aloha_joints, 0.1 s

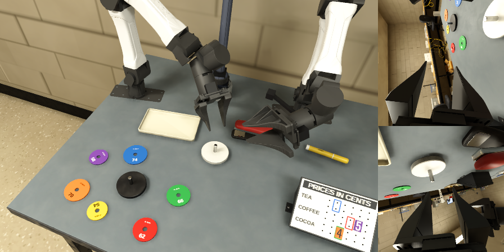R joints 68 -7 132 8 116 31, 250 20 82, 65 43 -62, -47 87 11, 44. L joints 7 -20 152 -21 40 60, 327 111 155, 50 -83 -24, 8 32 -95, 54. Camera 854 60 711, -68 -14 -72, -19 98 -1
[0.123, -0.343, 2.655, -0.363, 0.702, 1.045, 0.72, 1.183, -0.117, 2.309, 0.142, 2.029, 0.543, 0.58]

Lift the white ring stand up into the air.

[0.123, -0.343, 2.655, -0.364, 0.702, 1.045, 0.72, 1.183, -0.108, 2.307, 0.134, 2.031, 0.533, 0.59]
